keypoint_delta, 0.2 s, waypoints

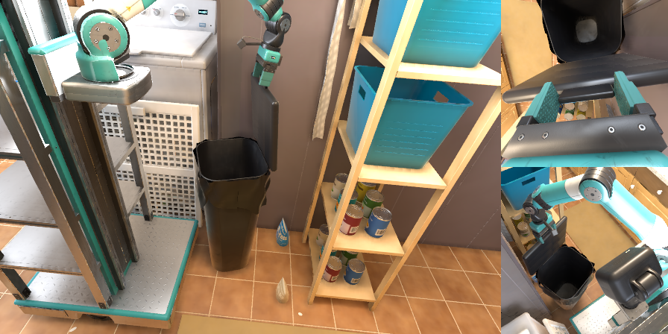R 60 342 1013, -21 98 -5, -24 0 97, 80. Camera 1340, 3 59 80, 100 -6 0

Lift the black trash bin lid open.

R517498503497501506500500497
